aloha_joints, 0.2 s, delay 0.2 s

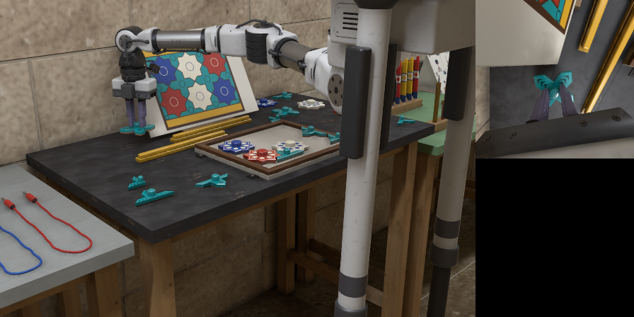R joints 19 97 -96 55 -82 89 -83, 905 101 71, 1 0 -100, -87 -49 -1, 21. Torso joints 618. Base. Camera -408 869 504, 71 -61 -34, -66 -75 -2
[0.327, 1.686, -1.674, 0.963, -1.428, 1.546, -1.452, 0.19, 0.618, 0.000, 0.000, 0.000]

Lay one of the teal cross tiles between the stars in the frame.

[0.651, 1.735, -1.629, 1.484, -1.405, 1.525, -1.359, 0.16, 0.618, 0.000, 0.000, 0.000]
